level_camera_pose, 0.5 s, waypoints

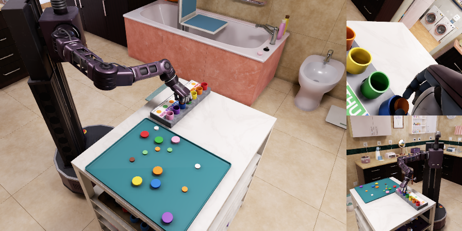R 57 759 930, 1 100 0, 92 -1 -38, 9, tips 14 23 91, 15 52 92, 5 37 58, -8 34 52, -18 34 46. Base. Camera 823, 1 67 74, 100 -1 0
R514690483501600500592499462009t500500500i500500500m500500500r500500500l500500500 B500500500

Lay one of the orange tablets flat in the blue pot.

R517680478501600500592499462020t500494499i499510500m500500504r500500502l500500501
